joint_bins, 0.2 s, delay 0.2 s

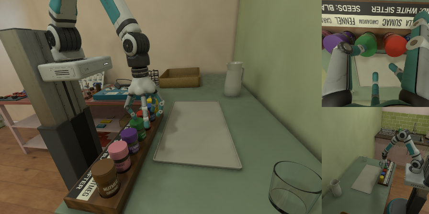R joints 25 33 118 0 29 -59, 477 -190 140, 0 0 -100, 82 57 0, 76, tips 0 -46 146, 110 -35 132, 27 37 147, -27 38 146, -110 -36 131. Torso joints 871. Base. Camera 646 -690 390, -19 90 -40, 98 17 -9

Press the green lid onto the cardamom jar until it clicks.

128 136 125 128 123 128 124 128 128 128 128 128 128 128 128 128 128 128 128 127 128 127 128 128 128 128
